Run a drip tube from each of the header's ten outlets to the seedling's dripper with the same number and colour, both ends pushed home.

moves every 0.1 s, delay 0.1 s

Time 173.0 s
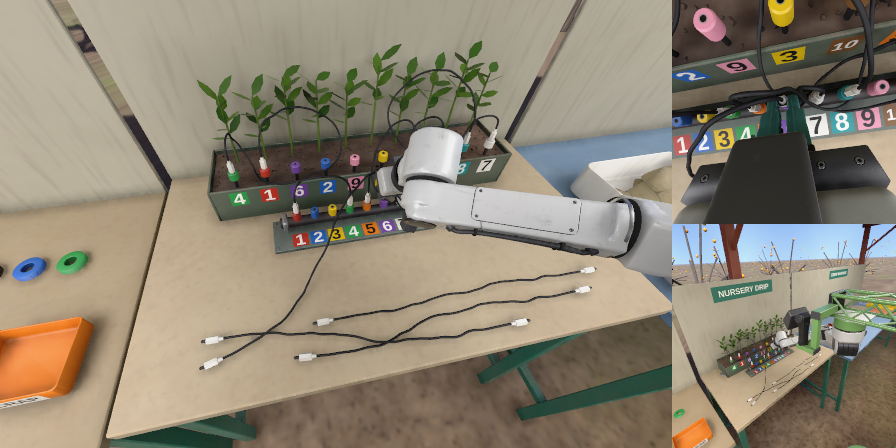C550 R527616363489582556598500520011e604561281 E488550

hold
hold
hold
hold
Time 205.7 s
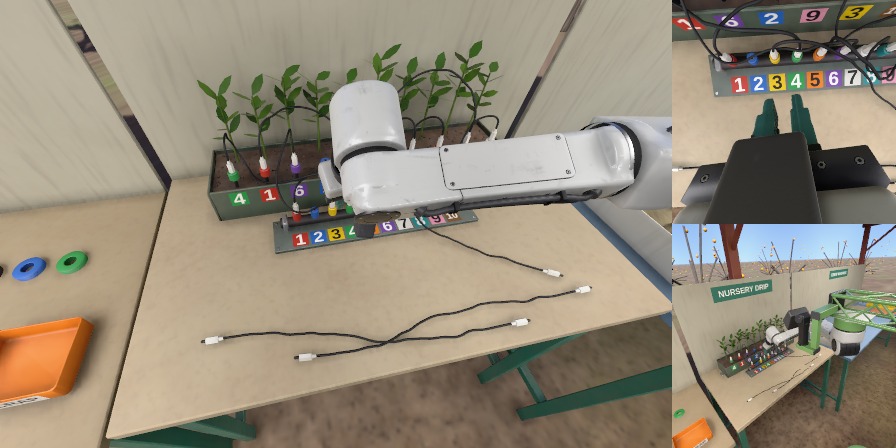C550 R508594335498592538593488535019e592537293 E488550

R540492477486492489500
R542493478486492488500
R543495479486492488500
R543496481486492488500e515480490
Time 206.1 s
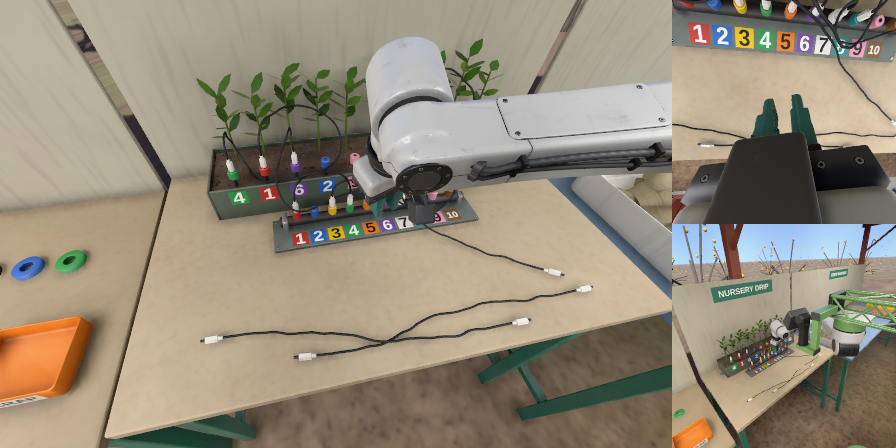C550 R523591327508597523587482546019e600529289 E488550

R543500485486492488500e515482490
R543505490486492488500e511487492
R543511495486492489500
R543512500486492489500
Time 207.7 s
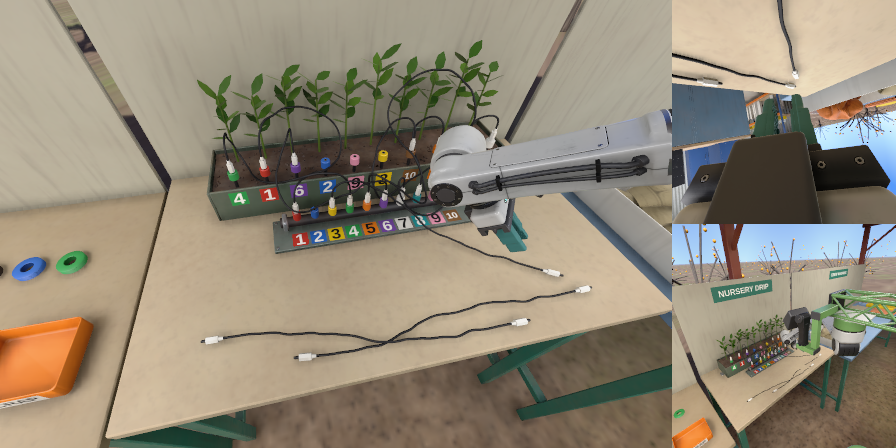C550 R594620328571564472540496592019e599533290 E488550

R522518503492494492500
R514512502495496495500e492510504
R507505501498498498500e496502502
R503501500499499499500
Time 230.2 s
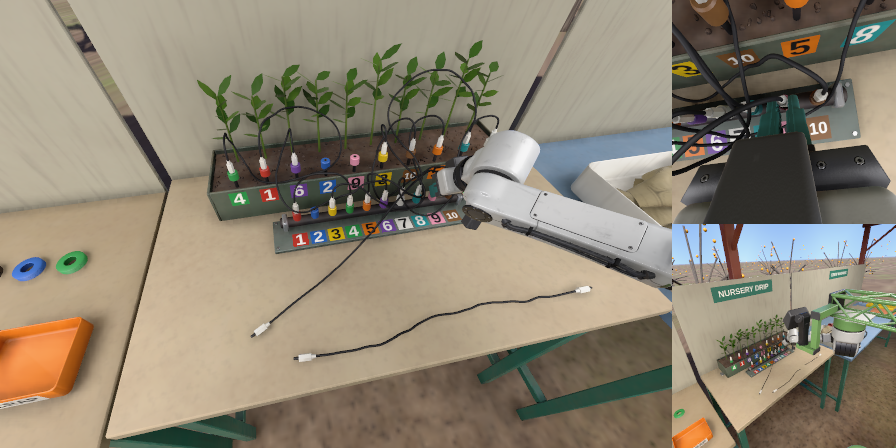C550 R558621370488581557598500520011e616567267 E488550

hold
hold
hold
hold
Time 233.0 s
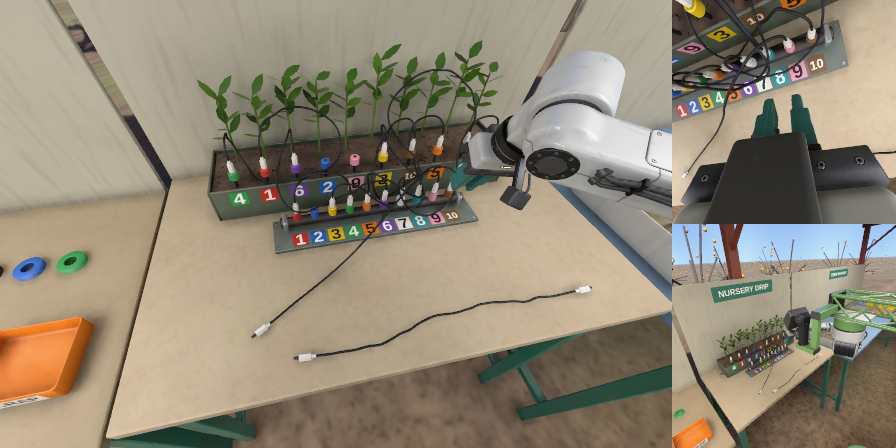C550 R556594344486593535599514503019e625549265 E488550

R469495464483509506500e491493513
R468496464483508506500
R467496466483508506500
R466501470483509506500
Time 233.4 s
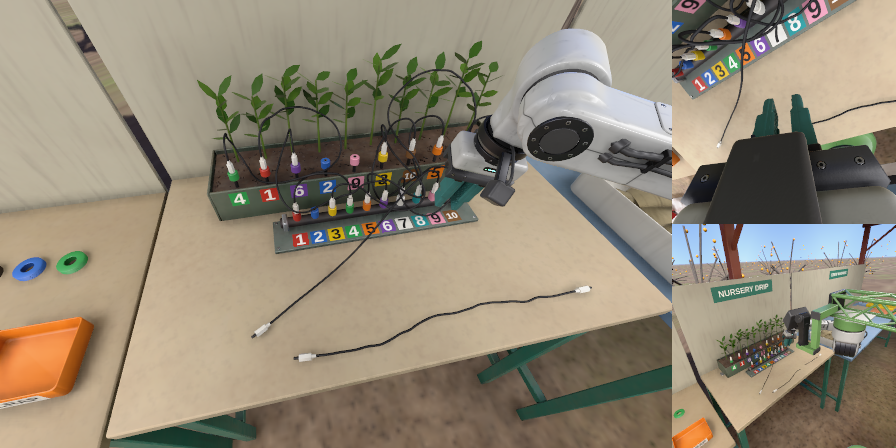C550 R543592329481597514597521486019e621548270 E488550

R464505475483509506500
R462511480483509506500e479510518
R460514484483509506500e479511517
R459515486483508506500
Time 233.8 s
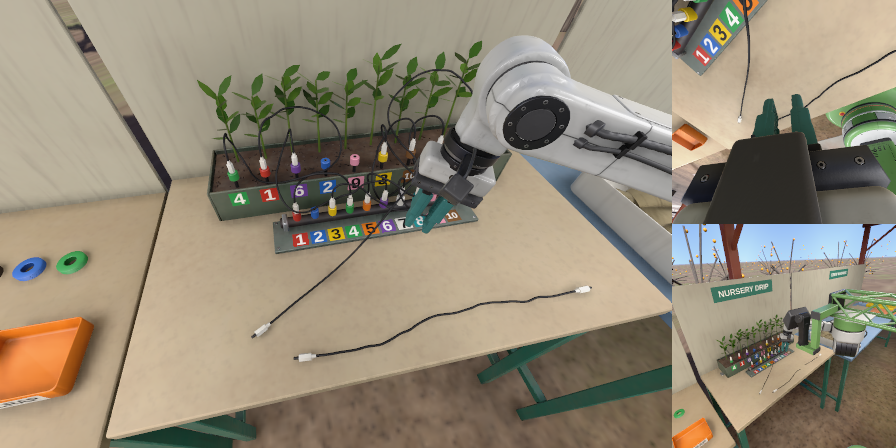C550 R528595319474596494592523468019e613552277 E488550

R459515486483508506500
R460515486484509506500
R460515486484509506500
R460515487484509507500e477520508
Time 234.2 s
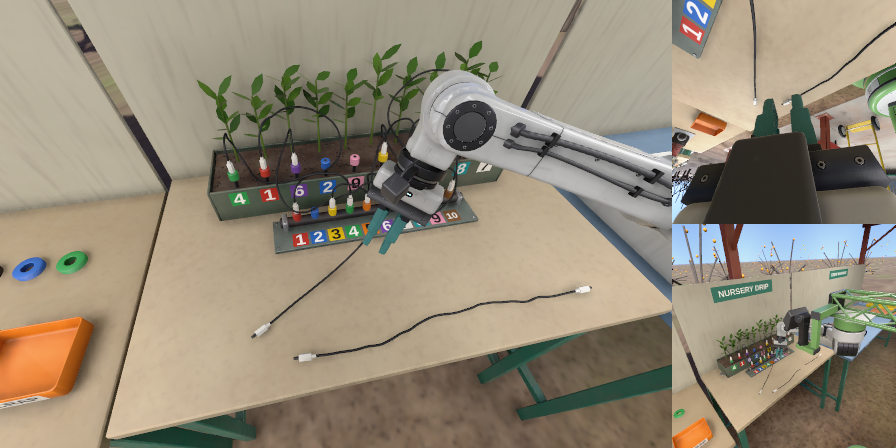C550 R511602313464590475585520451019e602561282 E488550

R460517487484509506500
R463520488484509506500
R464523488484509506500
R466525489484509506500
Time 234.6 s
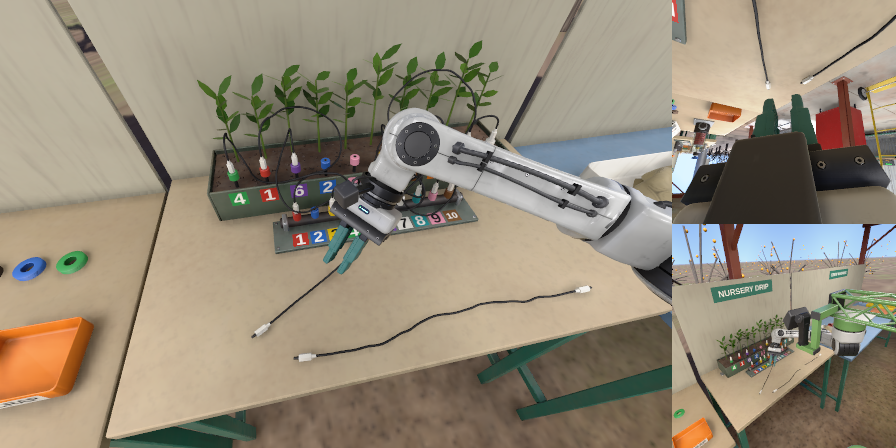C550 R495609308452578460576514437019e593571284 E488550

R467526490484508506500
R469525490485508506500e479525495
R472522491487508505500e482521494
R479516494490506504500e486516495
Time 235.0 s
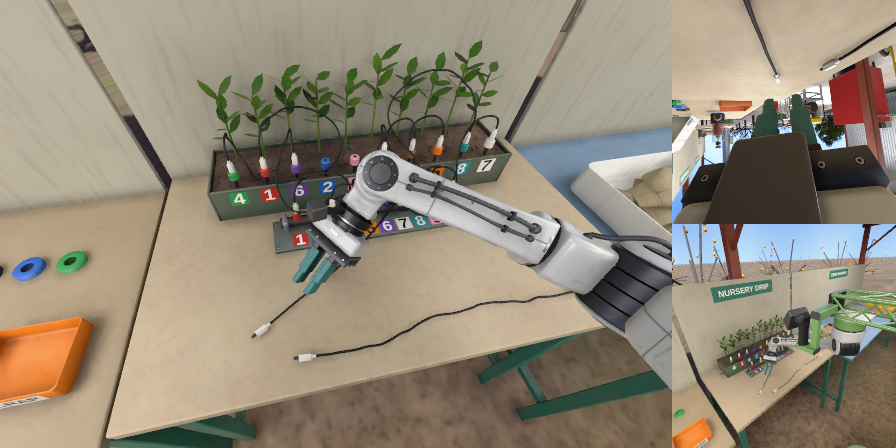C550 R480621303440562449566503425019e584581282 E488550

R488510497494504503500
R495504498
R499501499
hold
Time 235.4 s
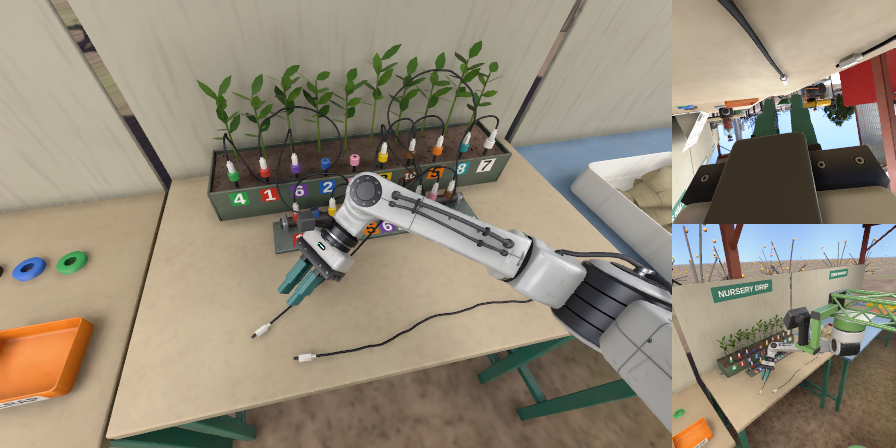C550 R476624302437557448564500423019e581584281 E488550

hold
R493503494500499500500
R485507487500498500500
R478511481500497500500
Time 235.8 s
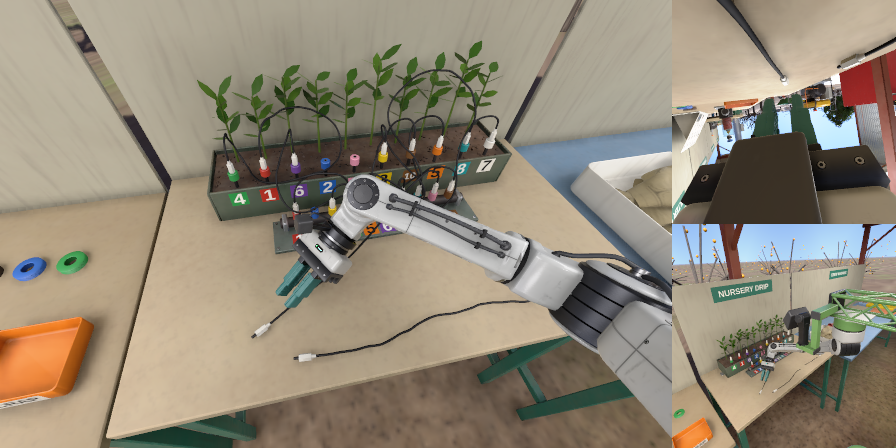C550 R473626300437557447565500424019e580585280 E488550

R476512479500496500500
R478514481
R483515485500498500500
R490513491
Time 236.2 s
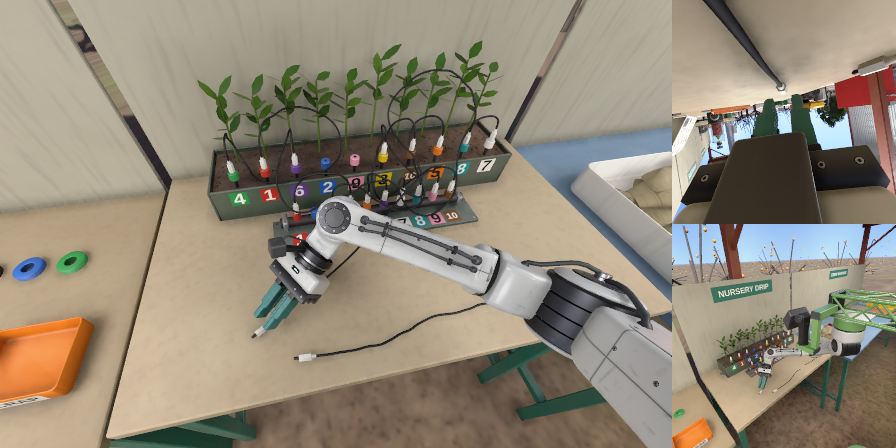C550 R464632292440557444568500427019e573589280 E488550

R495510495
R498506498
hold
R500500500
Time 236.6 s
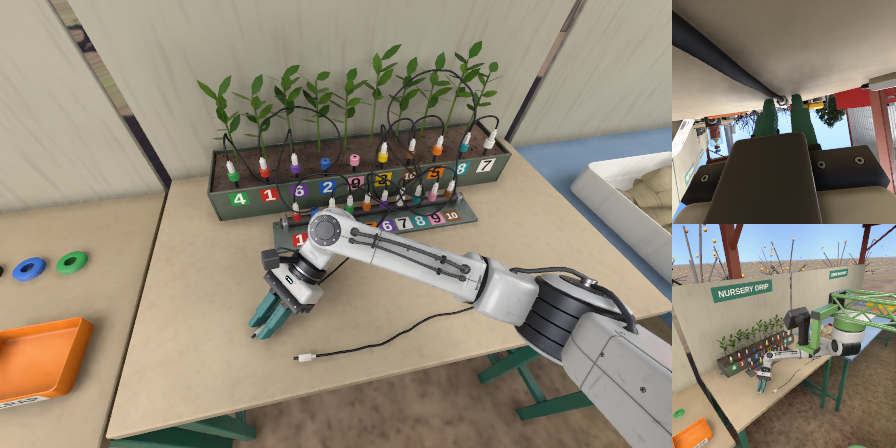C550 R463634291440557444568500427019e571590279 E488550

hold
hold
R500500500500500500481
hold
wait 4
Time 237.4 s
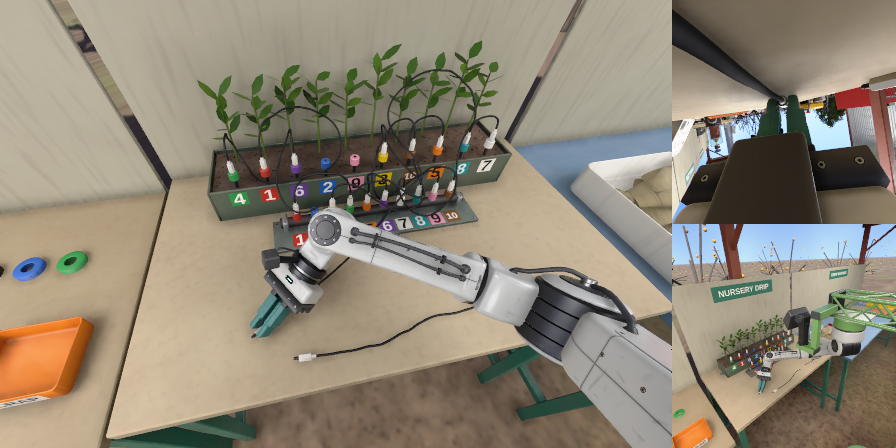C550 R463634291440557444568500427011e571590279 E488550

R500497500e501495504
R501493500501500499500e502493505
R503484503503499499500e504490507
R505475506506497498500
R509467511510495497500
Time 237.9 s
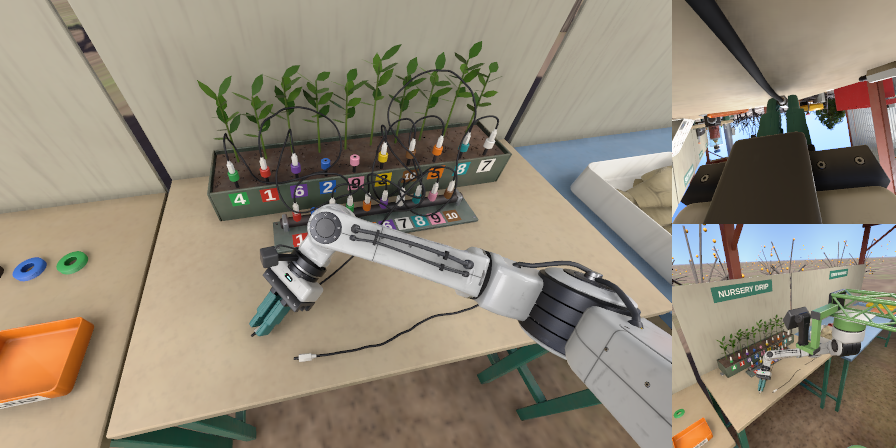C550 R464628292442561446569502428011e573586282 E488550

R513463515513493496500
R516461519515491495500
R517461519516491494500e507461519
R516461519517491494500e506459518
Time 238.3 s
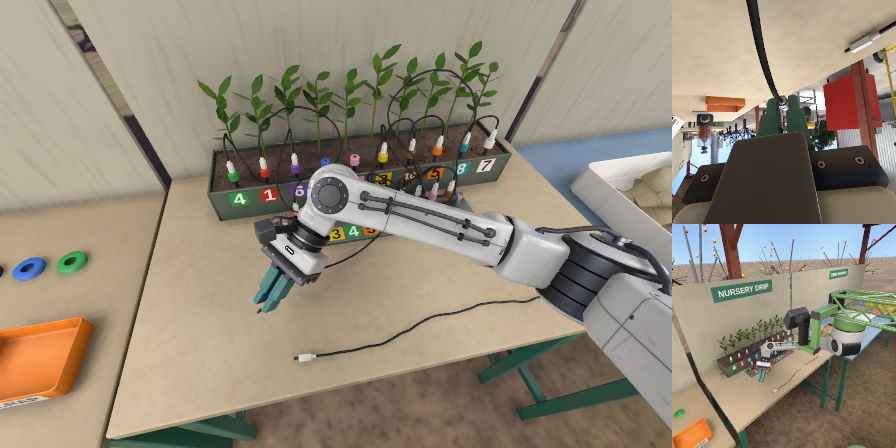C550 R470612300452575454578511438011e576572290 E488550

R517461520517491495500e505460515
R517462521517491495500e505462512
R519466523517491495500e505463510
R521473527517491494500
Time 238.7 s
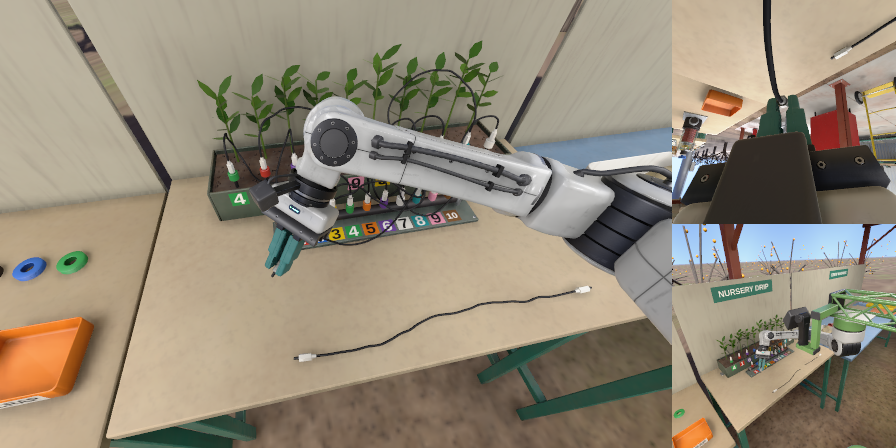C550 R478597308464588469586519453011e579556295 E488550

R525480531517492494500
R528486534516492495500
R529489537517491495500
R529490538517491494500
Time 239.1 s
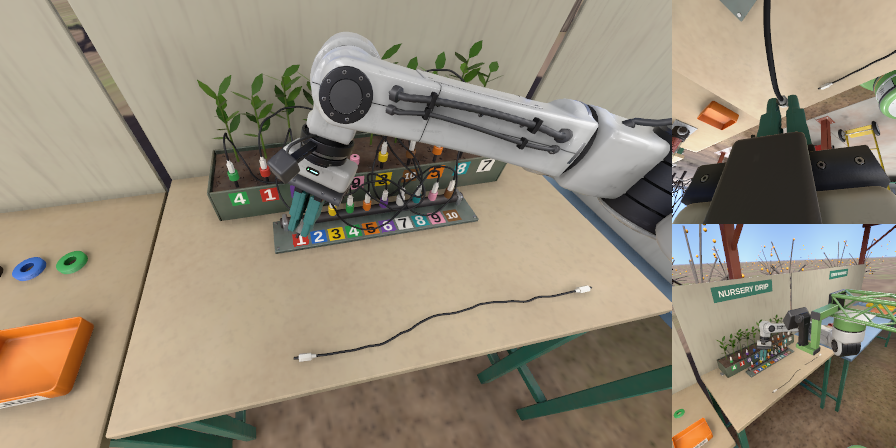C550 R487591321472595485592522466011e583546296 E488550

R530491537517492494500e512482498
R530491537517492494500e515483496
R529490537517491495500e514484496
R529489538517491495500
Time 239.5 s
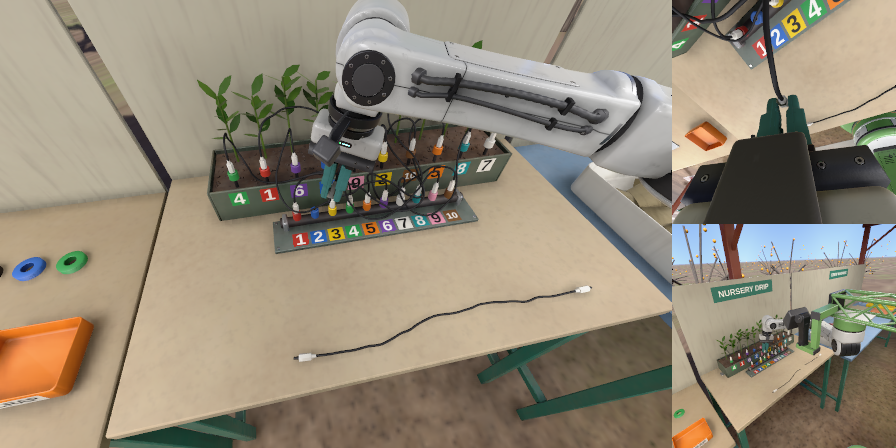C550 R500587336481598506597520484011e588539295 E488550

R529489538517492494500
R525492538517492494500
R520498538517492495500
R512506538517492495500e502503499
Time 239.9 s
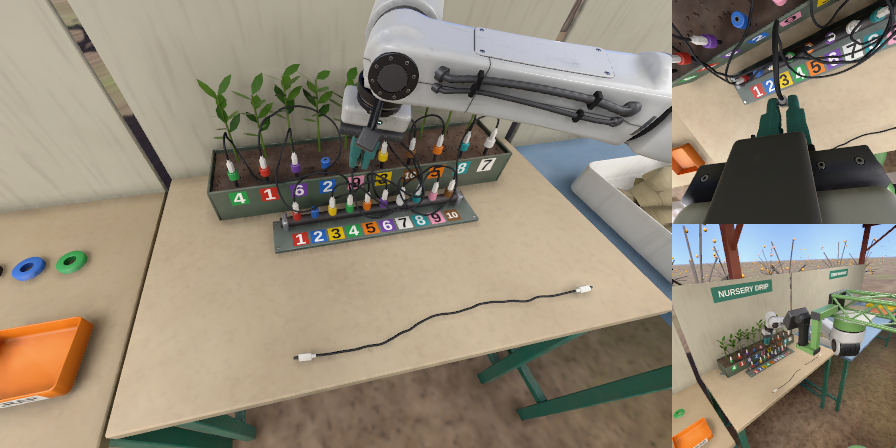C550 R512583355487594530599513502011e593537293 E488550

R504515538516492495500e495508502
R497521538515492495500e489514504
R494524537514493496500e486517505
R493523533512495497500e485516505
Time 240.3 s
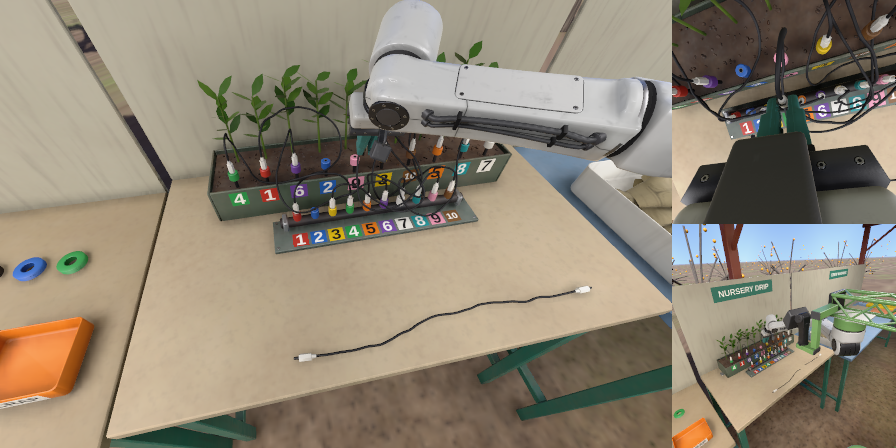C550 R512590369489588546599505514011e589542294 E488550

R494520527509496498500e487514504
R495516520506497499500
R496510513
R498506507502499500500
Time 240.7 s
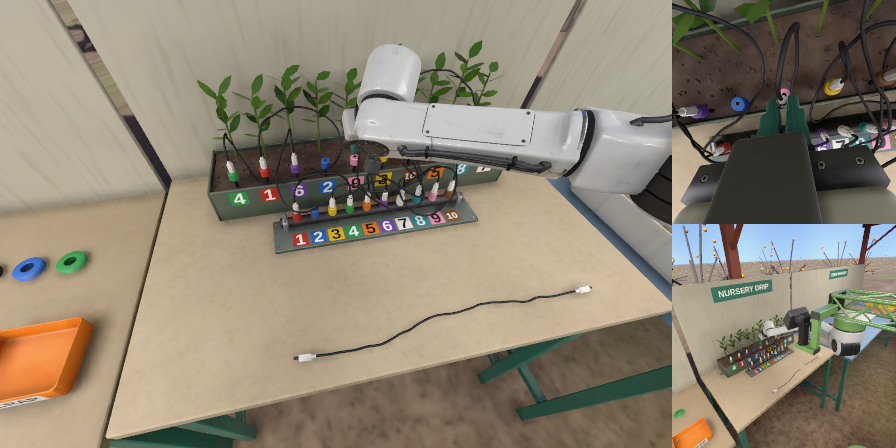C550 R510597379488582555598500520011e585546295 E488550

hold
hold
hold
R500502500501501500500
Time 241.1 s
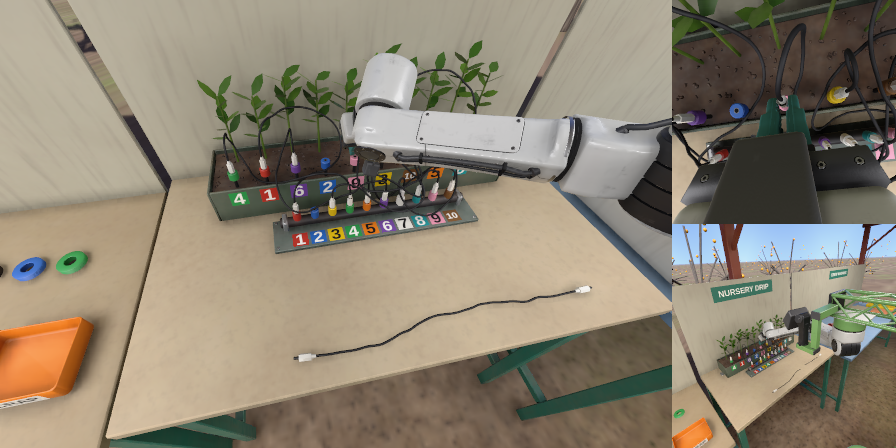C550 R510598381488582556598500520011e585547295 E488550

R500504500502501500500
R499506499
R500507499
R500509500499500500500
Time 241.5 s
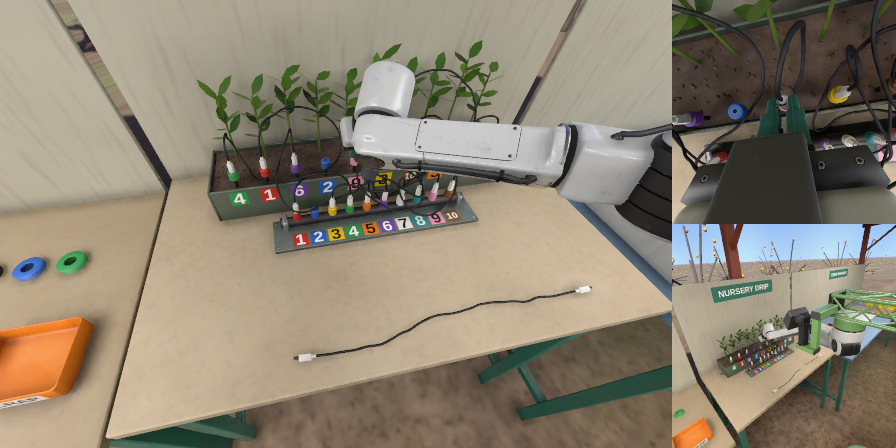C550 R510601381489581558598500520011e584549295 E488550

R500510500498500500500
R500515499497500500500
R500519499496500500500
R500523499496500499500e494505501
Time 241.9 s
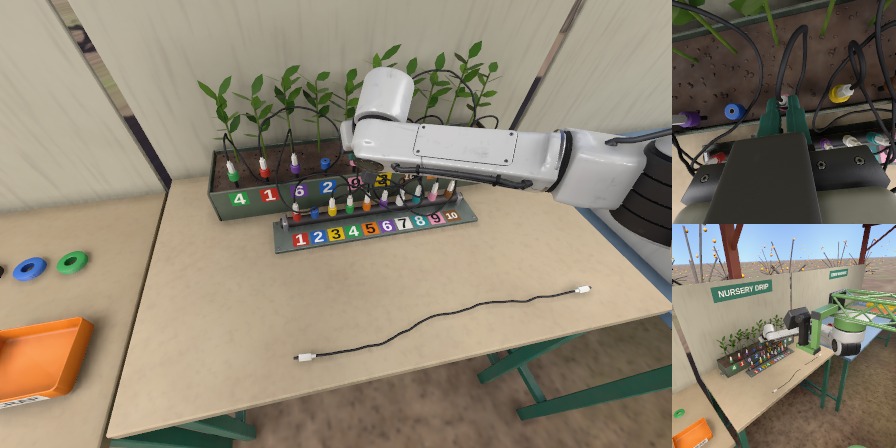C550 R510603381488581557598500520011e584551295 E488550

R500525499495500499500
R500523499
hold
hold
R500521499495500499500
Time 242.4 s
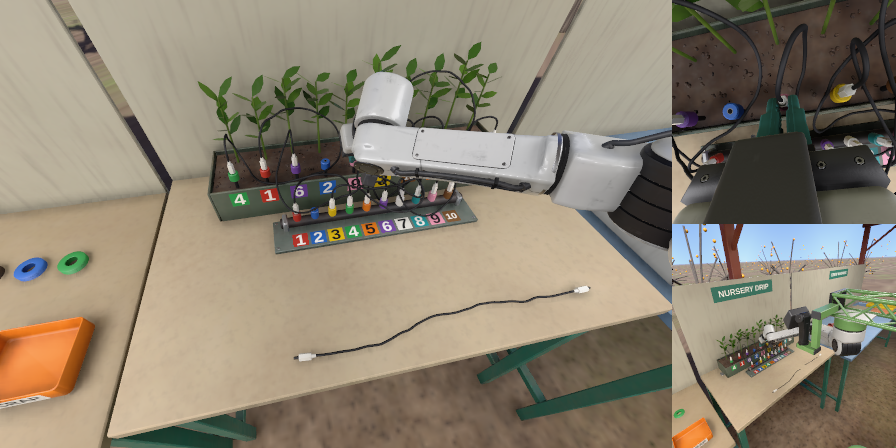C550 R510604381488581558598500520011e584551295 E488550

R500509499498500499500
R500498499500500500500
R499495499
R499494500500500500500
hold
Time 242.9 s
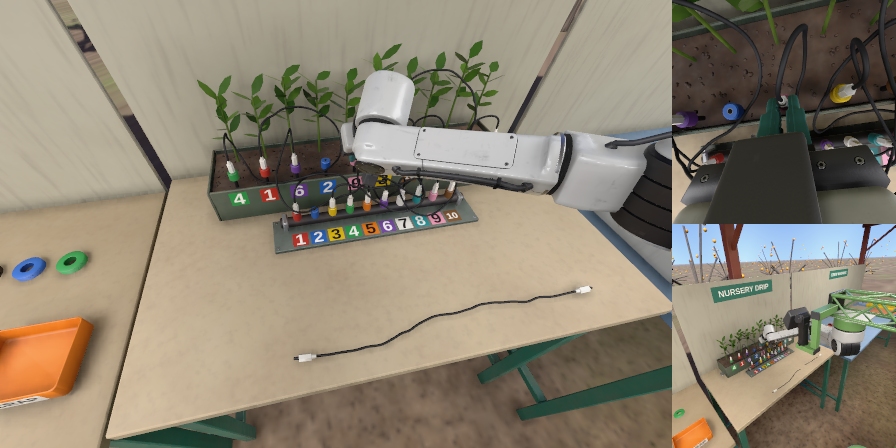C550 R510603381488581557598500520011e584550294 E488550

hold
R500494499501500500510
R500494499501500500508
hold
hold
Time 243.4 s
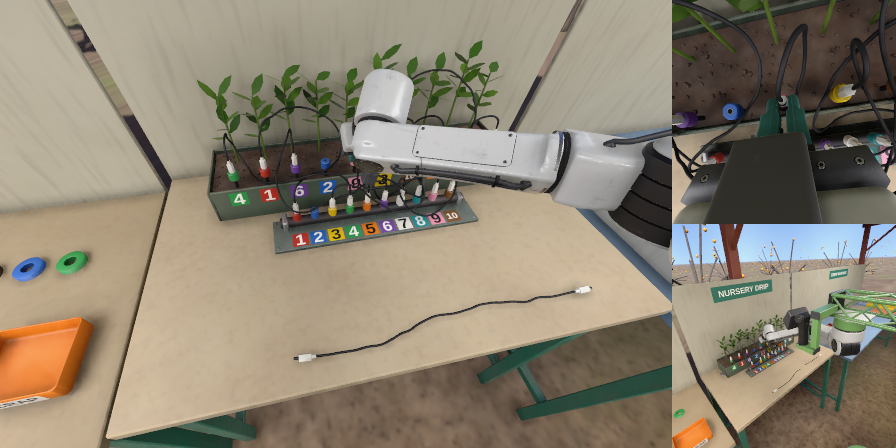C550 R510602381489581557598500520015e584550295 E488550

hold
R500503500
R501499498
R501494495
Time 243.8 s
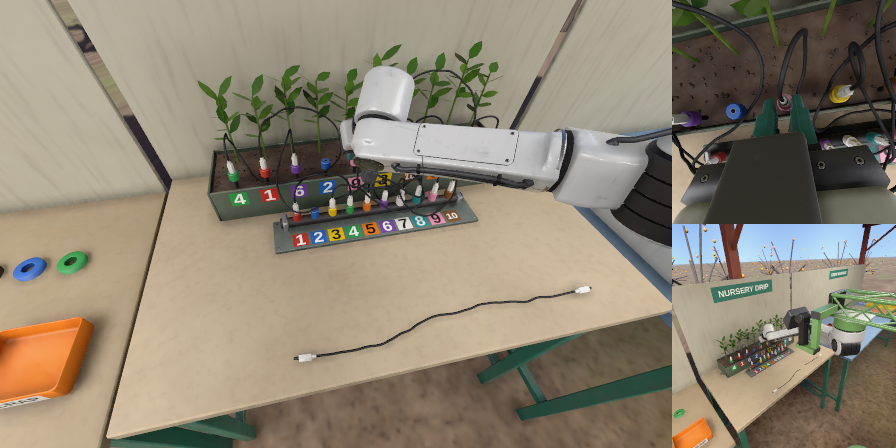C550 R510602381488581558598500520019e584550295 E488550

R503485488499501501500e510490498
R503475480497503503500e513484498
R505469473493506505500e516483496
R504470468490509507500e514486496
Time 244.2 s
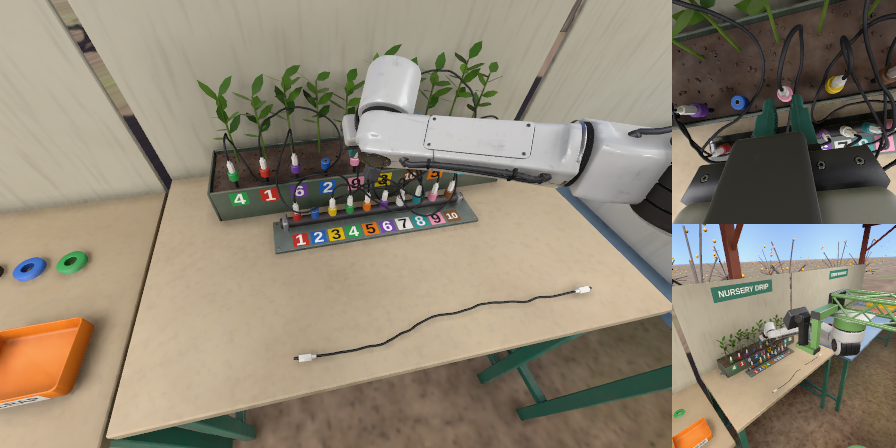C550 R511594374488582556599503517019e590544293 E488550

R503477465488511509500e514489495
R502488464487511509500
R501497463486511509500
R501503463486512510500
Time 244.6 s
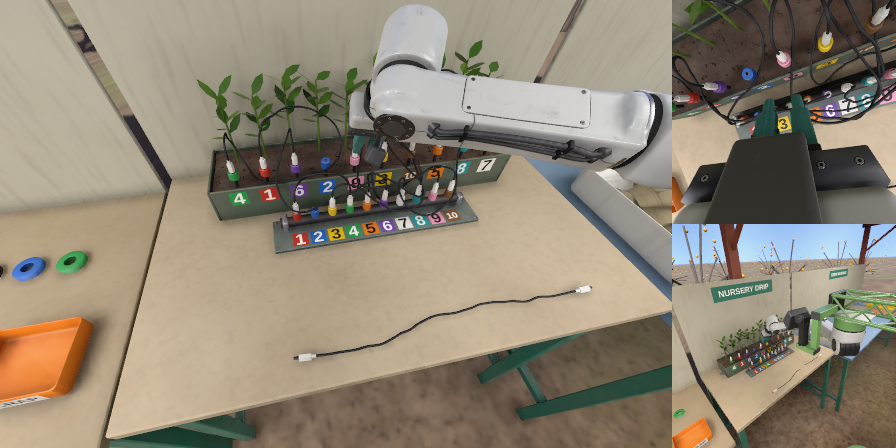C550 R512586360485589543599517500019e595542291 E488550

R500504463486512510500e512510492
R500505463486512510500e512512491
R500504463486512510500e513512490
R500505463486512510500
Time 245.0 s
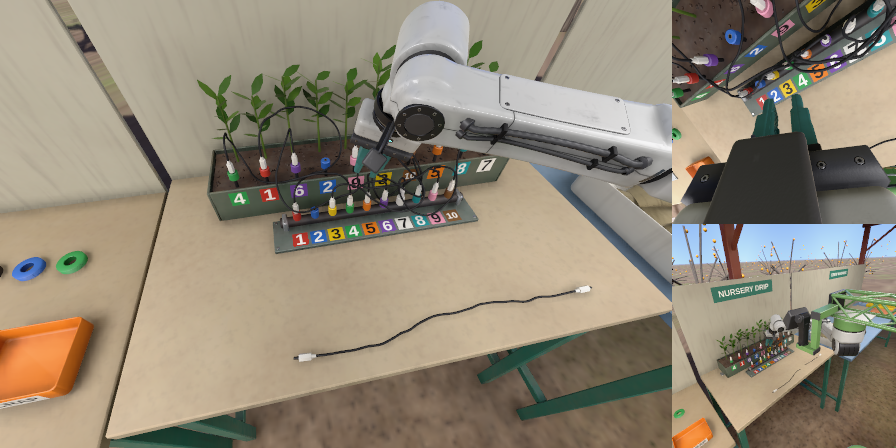C550 R512588345478593529593529479019e601548287 E488550

R500504463486512509500
R499504463486512509500
R499503464486511510500e513517486
R499504464487511510500e513519484
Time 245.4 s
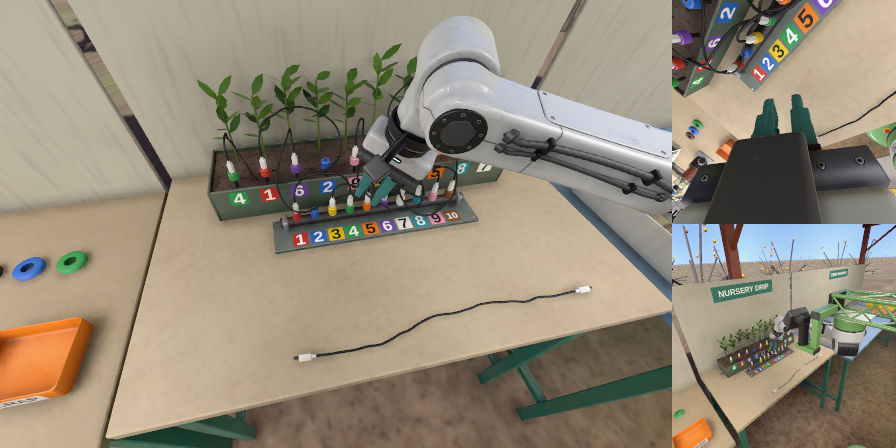C550 R512589329469594515583535457019e606555282 E488550

R498507466487512510500e512521483
R495511467486512510500
R493514469486511510500
R492516471487511509500
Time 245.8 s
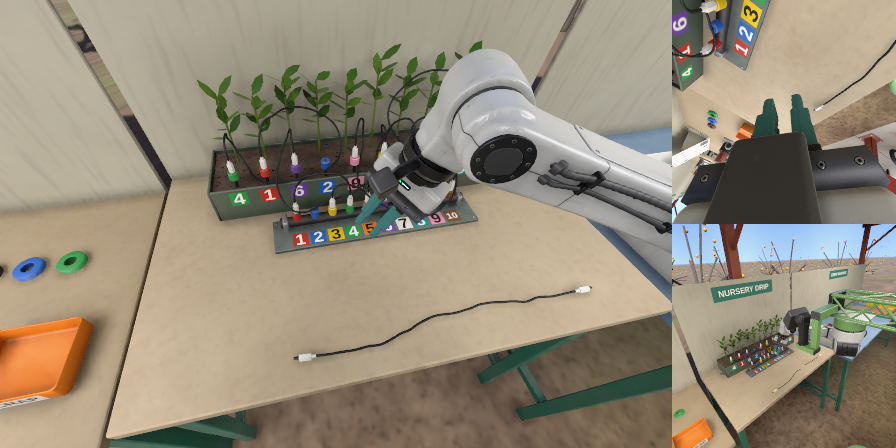C550 R511593315457590503569536437019e610565274 E488550

R492518471487512509500
R492519471486512510500
R492519472486512510500e503533471
R492519473487511509500e502532469
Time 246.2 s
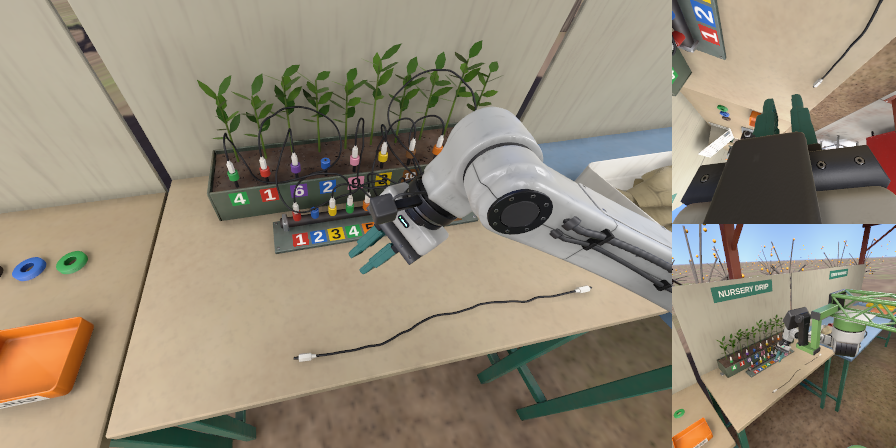C550 R507600303444583495552530420019e611580263 E488550

R492520474487511509500e500533466
R493523476487512510500e498535462
R494525478487512510500e497534458
R494527479487512510500e495532456
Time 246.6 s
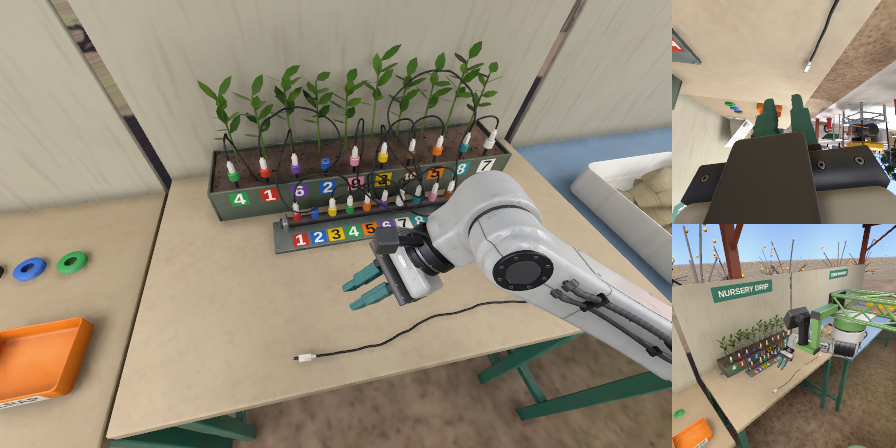C550 R504611291430571490531518407019e611594248 E488550

R495527481487511509500e494527456
R495526482488511509500
R496521485490509507500
R497515489492506505500
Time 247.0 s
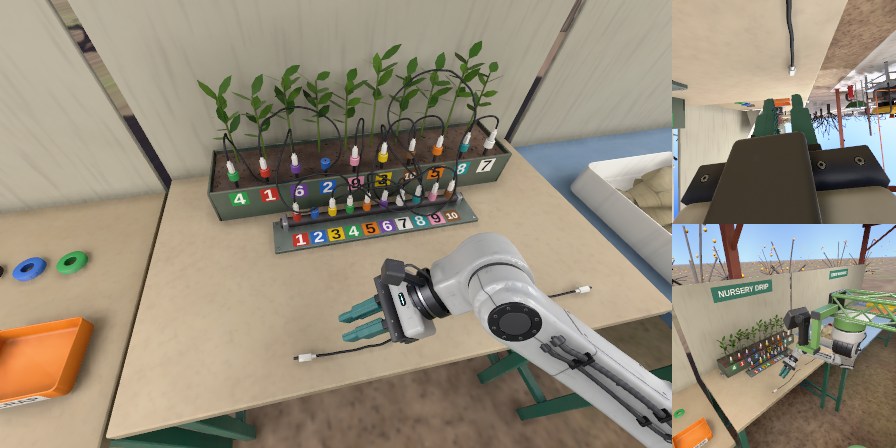C550 R502621285421561491516505401019e608604230 E488550

R499509493495503503500
hold
R500501499
hold
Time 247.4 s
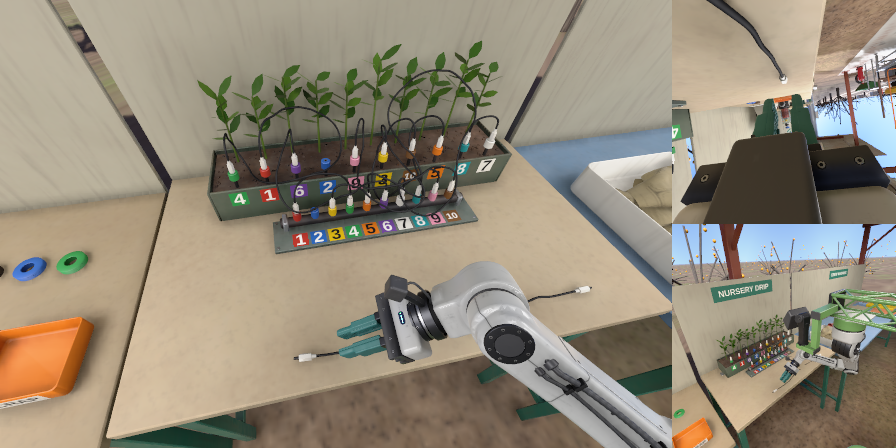C550 R501624282418557490512500401019e608605226 E488550

hold
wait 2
R491503499500501500500
R481507498
R471511497
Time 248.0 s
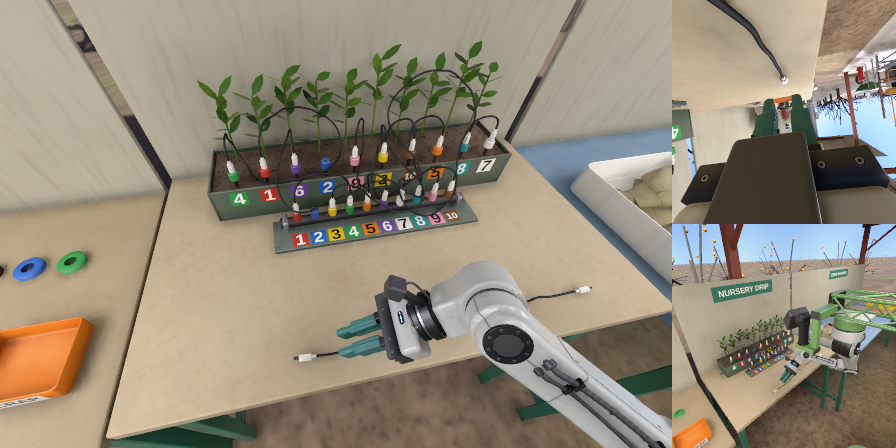C550 R498626282418557491511500401019e605607227 E488550

R467513496
R471514496
R478515497
R487513499500501500500
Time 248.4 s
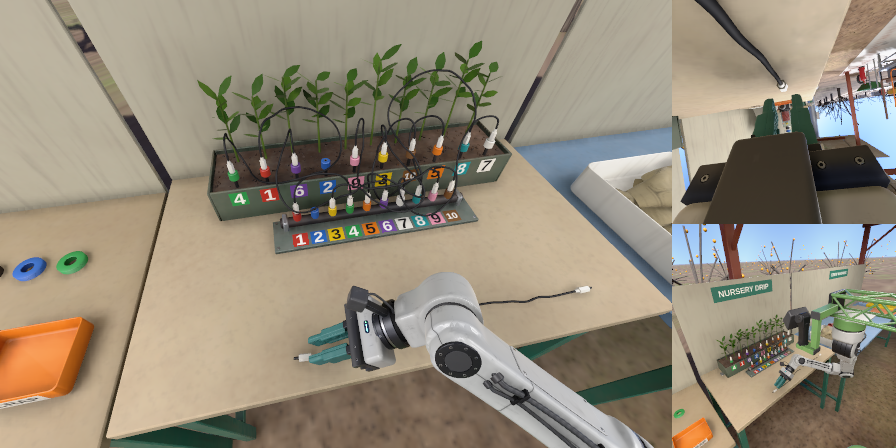C550 R487631280418557491511500401019e597612229 E488550

R493510500
R498505500
R500502500
hold
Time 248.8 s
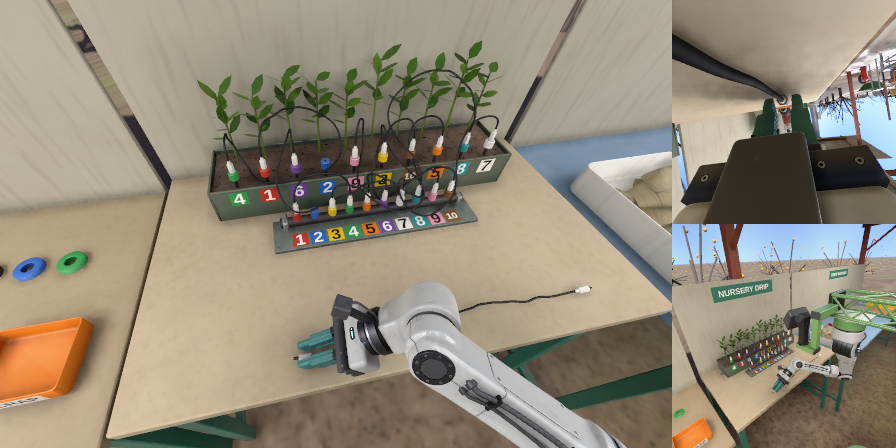C550 R484634280418557492510500401019e596613229 E488550

hold
R500500500500500500481
hold
hold
hold
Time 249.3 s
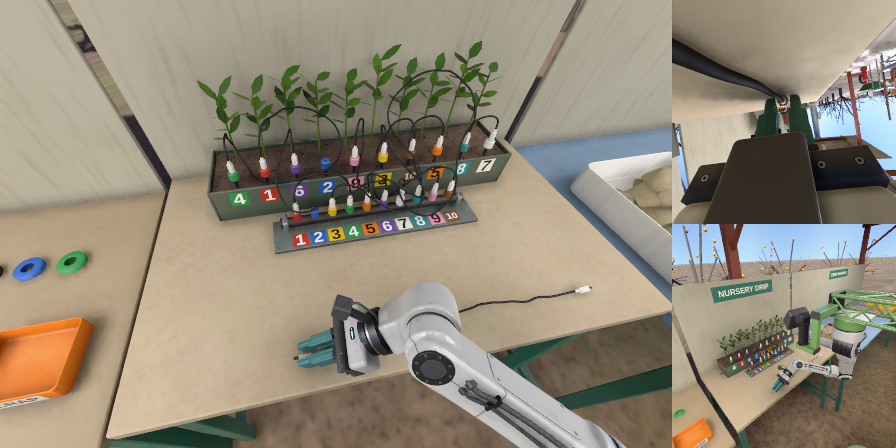C550 R484634280418557492510500401012e596613229 E488550

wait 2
R500498500
R500493500501500499500
R501486501502498498500
R501479504504496497500
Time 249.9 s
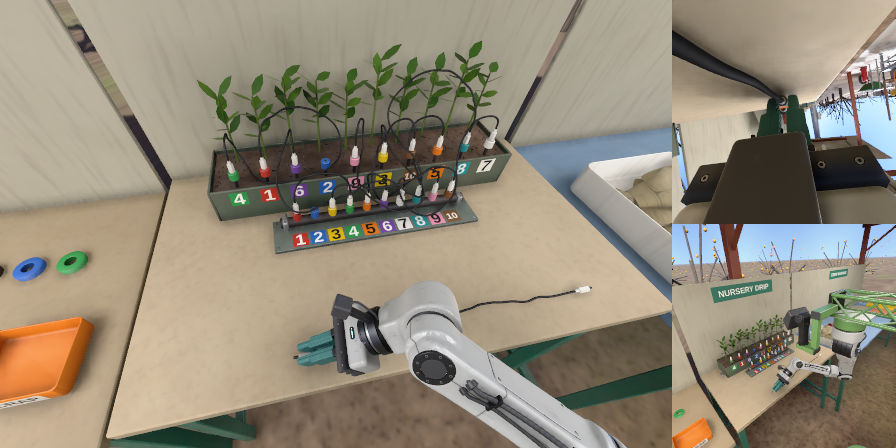C550 R484632281419558492511501401011e596612230 E488550

R500475507507493495500
R500474510510491493500
R501473512512489491500
R501473513513488491500
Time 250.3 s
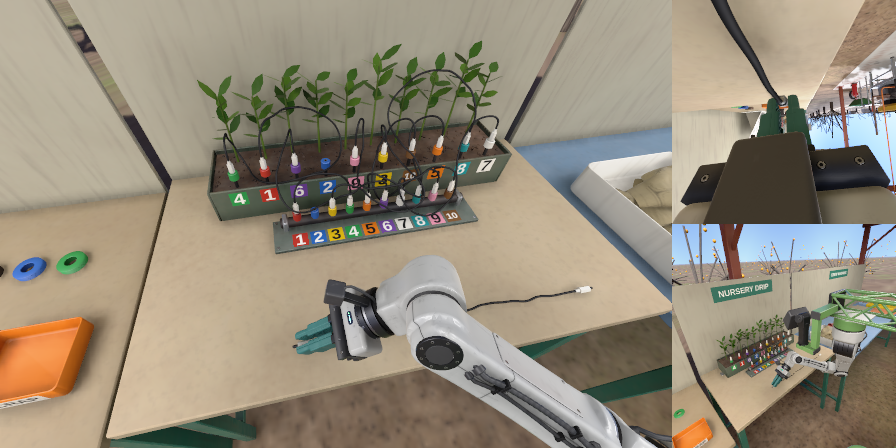C550 R485623284425566490522510403011e594608243 E488550

R501473513513488491500
R501474513513489491500
R501474513513489491500
R501474514512488491500e499464544
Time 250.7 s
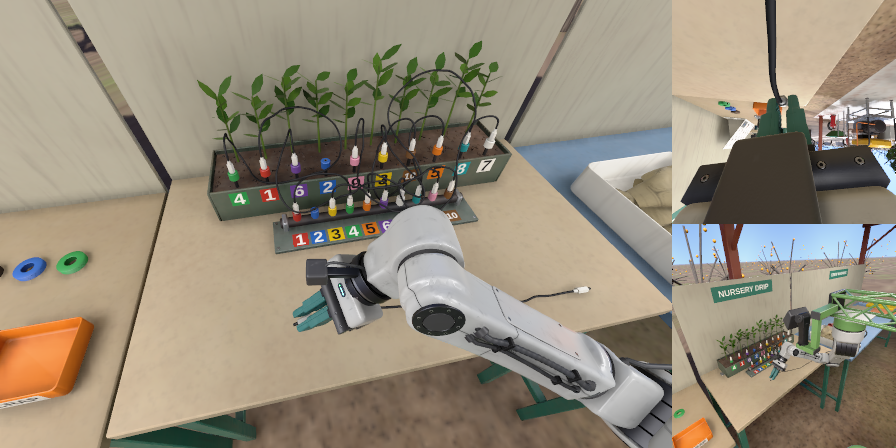C550 R485610290438578493542525413011e594597262 E488550

R501476516512488491500
R502480519513488491500
R503485522513488491500
R504490527513489491500
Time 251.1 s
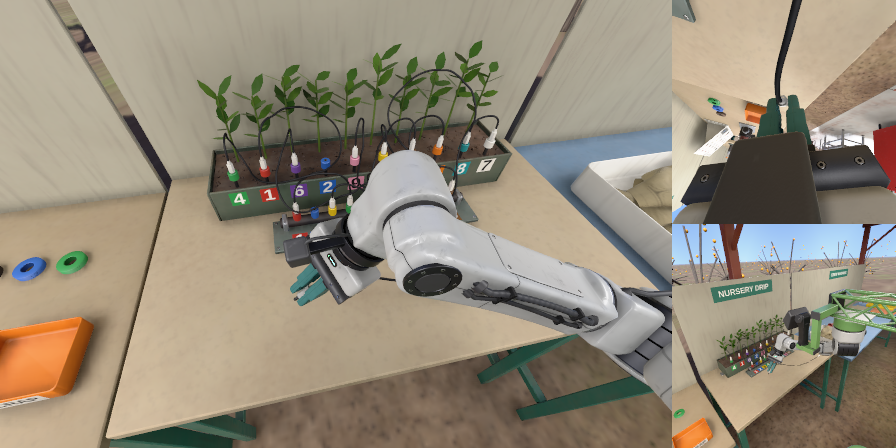C550 R486602297449586497558532426011e592582277 E488550

R504493528513489491500
R504494529513489490500e494470521
R504494529513488490500e494470519
R504493529513488491500e493473516
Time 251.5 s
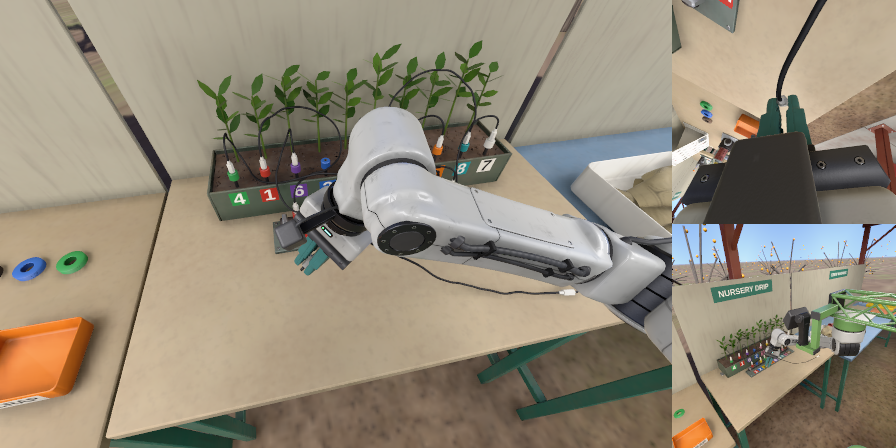C550 R487599309461592506574535443011e589570286 E488550

R504493529513489491500e493476514
R504493529513489491500e492476513
R504494529513488490500
R503495529513488491500
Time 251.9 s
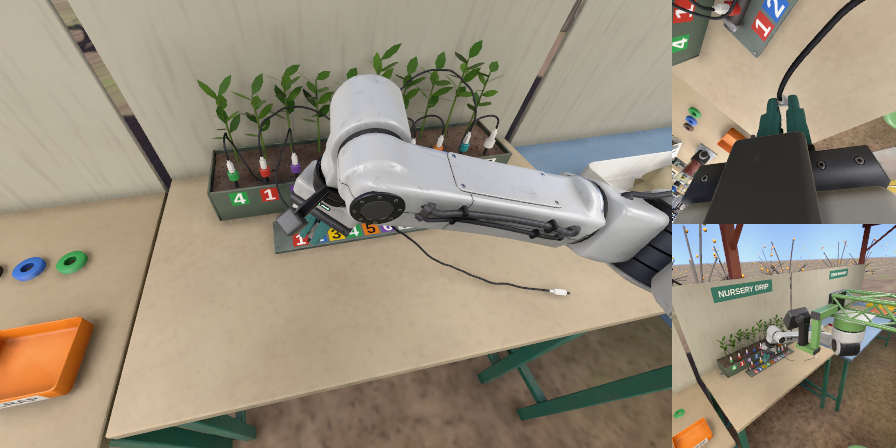C550 R489596321471594518587533463011e586560291 E488550

R502500528513489491500
R501507527513489491500
R500515525513488490500
R499522524513488490500e492497504
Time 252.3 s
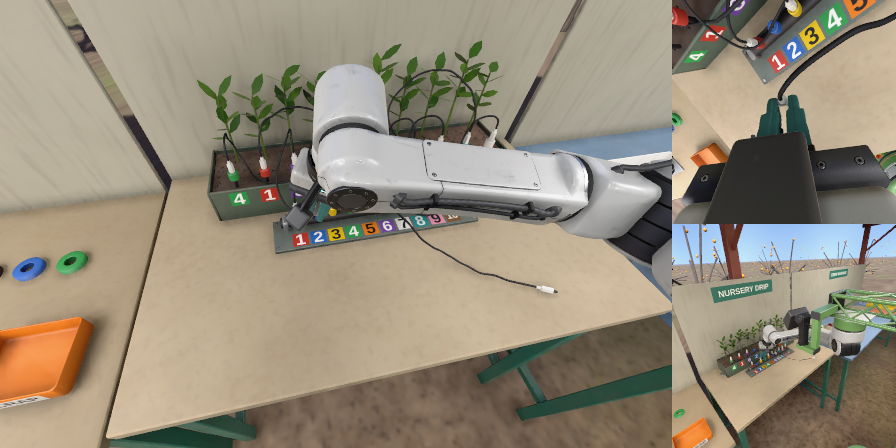C550 R489598333480593531595526485011e583556294 E488550

R498527522513489491500e491500503
R497528522513489491500
R497526522512489491500
R497524523512489492500
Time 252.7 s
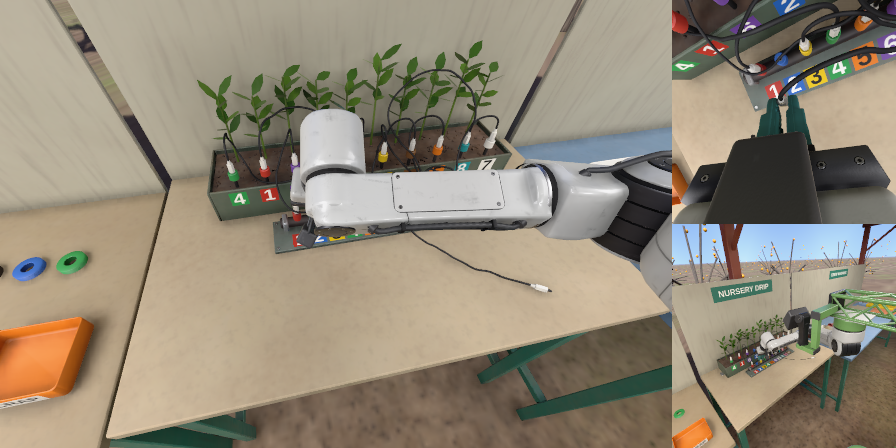C550 R488610343487588546599511507011e579557295 E488550

R497519523510491493500
R496512523508493495500e490499503
R496506520505495496500
R498503515503497498500
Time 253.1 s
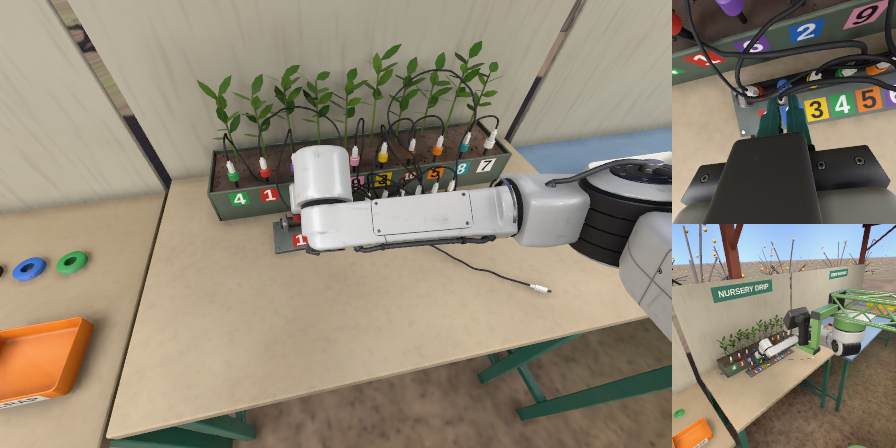C550 R487616353489583555598501518011e574558296 E488550

R499501508
R500500503501500500500
hold
hold
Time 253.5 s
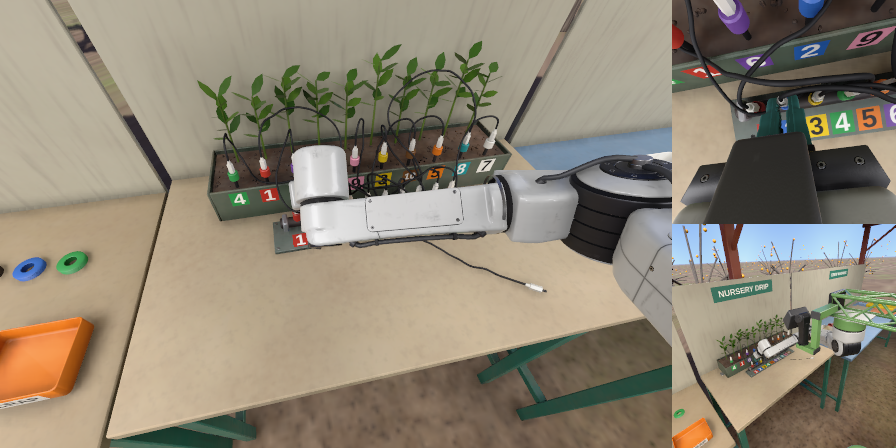C550 R486617355489582556598500520011e574558296 E488550

R500499500
hold
hold
hold
